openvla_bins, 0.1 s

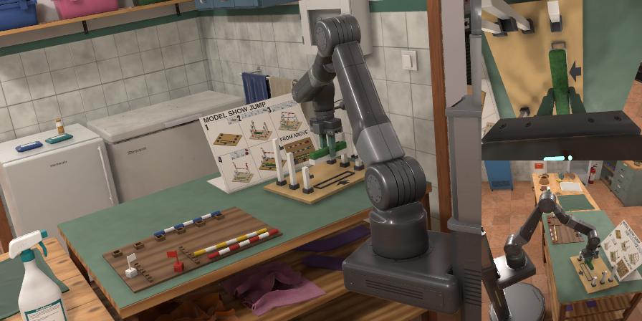R 302 -28 2050, 15 95 29, 58 15 -80, 27. Base. Camera 763, -16 -94 -30

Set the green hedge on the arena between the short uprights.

132 142 133 128 128 128 49 128 128 128
